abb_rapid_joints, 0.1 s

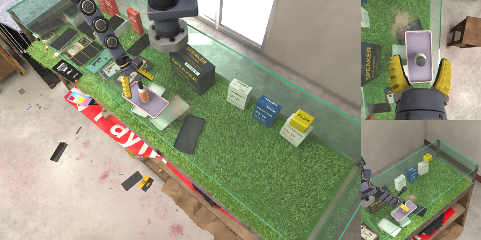R joints 42 14 21 36 -13 -1 -97, 295 -102 1124, 40 35 -85, 64 -77 -1, 69. Camera 830 63 1852, -47 -4 -88, 5 100 -8
MoveAbsJ [42.1,14.3,20.9,36.0,-12.8,-0.9,-97.2], vmax, fine, tool0;
g_MoveTo 68.9;

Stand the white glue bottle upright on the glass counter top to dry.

MoveAbsJ [42.5,12.9,20.2,36.2,-11.6,0.0,-95.7], vmax, fine, tool0;
g_MoveTo 67.7;
